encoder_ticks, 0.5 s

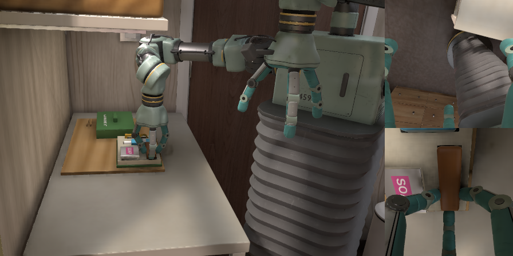R joints 66 81 -74 129 -133 109 86, 327 -402 49, -4 -4 -100, -28 96 -3, 29, tips 0 -21 146, 21 12 146, -19 11 146. L joints 115 16 -88 93 -107 120 -52, 452 26 294, 0 0 -100, 0 -100 0, 142, tips 0 82 147, 71 -41 147, -71 -41 147. Torso joints 360. Base. Camera 1067 247 488, -78 -53 -34, -58 81 6
2800,2971,1211,3512,536,3291,3028,29,0,-21,146,21,12,146,-19,11,146,3354,2235,1043,3106,835,3412,1453,142,0,82,147,71,-41,147,-71,-41,147,360,0,0,2048

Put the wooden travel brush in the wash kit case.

2785,2989,1219,3516,562,3239,3040,14,0,-14,143,12,4,141,-12,7,143,3354,2235,1043,3106,835,3412,1453,142,0,82,147,71,-41,147,-71,-41,147,360,0,0,2048
